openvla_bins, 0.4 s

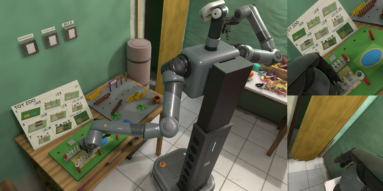R 598 -447 1544, -2 77 64, -9 -64 76, 96, tips 17 -13 122, 29 106 123, 6 107 125, -18 107 121. L -299 302 1160, -1 78 63, 73 43 -53, 0, tips 17 -38 123, 24 -54 125, 6 -53 124, -13 -42 57. Base. Camera 1107, 3 -77 -64

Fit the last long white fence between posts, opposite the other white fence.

128 128 128 128 128 128 255 128 128 128 128 128 128 128 128 128 128 128 128 130 138 138 130 129 129 1 128 128 128 128 128 128 128 128 128 128 128 128 128 128 128
